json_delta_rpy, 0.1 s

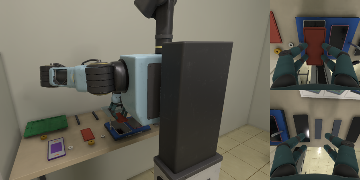R 352 -216 936, 0 1 -100, 8 -100 -1, 49, tips 19 -32 130, 19 33 131, -19 33 131, -19 -32 131. L 331 84 899, 0 0 -100, 4 -100 0, 36, tips 19 25 131, 19 -27 131, -19 -27 131, -19 25 131. Base. Camera -413 345 1267, 87 -42 -27, -44 -90 -1

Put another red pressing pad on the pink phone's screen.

{"right": {"position": {"x": 1.8, "y": -23.4, "z": -2.9}}, "left": {"grip": 0.19}}
